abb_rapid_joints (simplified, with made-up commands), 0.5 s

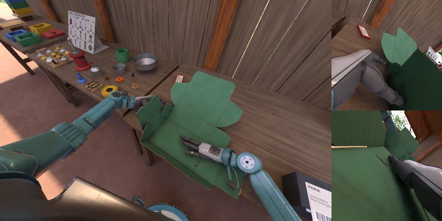R joints 19 23 -35 93 73 -49 -63, 421 -31 731, 13 35 -93, 22 90 37, 30, tips 55 104 75, 27 143 97, 4 153 102. L joints 37 32 -24 57 117 -65 -5, 540 196 839, -25 -94 -21, -96 22 17, 72, tips 14 13 122, 16 -104 124, 6 -44 75. Torso joints 282. Base. Head 20 50. Camera 149 27 1333, 61 22 -76, 34 -94 0
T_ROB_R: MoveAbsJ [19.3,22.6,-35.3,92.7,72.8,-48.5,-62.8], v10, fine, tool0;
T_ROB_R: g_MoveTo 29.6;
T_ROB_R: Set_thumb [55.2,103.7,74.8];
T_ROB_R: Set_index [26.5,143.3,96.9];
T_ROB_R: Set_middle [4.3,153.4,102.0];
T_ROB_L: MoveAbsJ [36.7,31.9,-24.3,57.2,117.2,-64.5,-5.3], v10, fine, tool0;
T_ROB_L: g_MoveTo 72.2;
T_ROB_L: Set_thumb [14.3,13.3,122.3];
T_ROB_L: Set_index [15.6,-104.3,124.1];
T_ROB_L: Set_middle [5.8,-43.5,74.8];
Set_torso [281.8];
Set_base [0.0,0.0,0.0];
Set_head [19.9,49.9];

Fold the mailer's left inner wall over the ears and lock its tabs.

T_ROB_R: MoveAbsJ [20.4,22.4,-36.8,91.4,68.3,-50.0,-59.3], v30, fine, tool0;
T_ROB_R: g_MoveTo 14.7;
T_ROB_R: Set_thumb [56.4,103.3,75.2];
T_ROB_R: Set_index [25.5,131.3,107.8];
T_ROB_R: Set_middle [5.5,133.3,118.8];
T_ROB_L: MoveAbsJ [51.0,24.9,-33.9,39.2,109.3,-73.7,-5.8], v150, fine, tool0;
T_ROB_L: g_MoveTo 70.0;
T_ROB_L: Set_thumb [16.2,11.3,123.3];
T_ROB_L: Set_index [15.8,-106.0,124.0];
T_ROB_L: Set_middle [5.8,-43.7,74.9];
Set_base [-0.1,0.1,0.0];
